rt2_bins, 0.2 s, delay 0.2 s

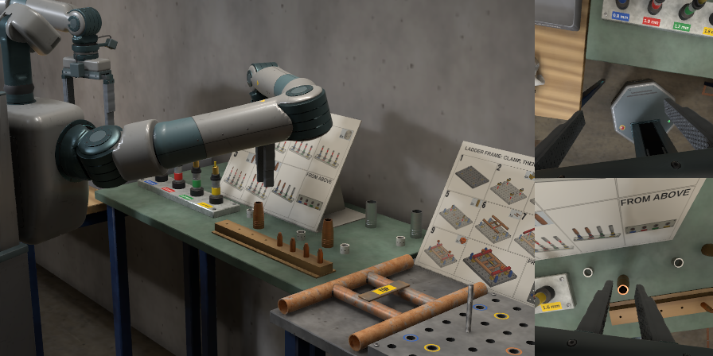R 505 -354 124, 0 0 -100, -56 -83 0, 36. L 384 119 241, 0 0 -100, 0 -100 0, 128. Base. Camera -1234 -1517 757, 80 53 -29, 55 -83 -1

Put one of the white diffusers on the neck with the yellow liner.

0 120 95 109 128 128 128 183 128 128 128 128 128 128 0 128 128 128
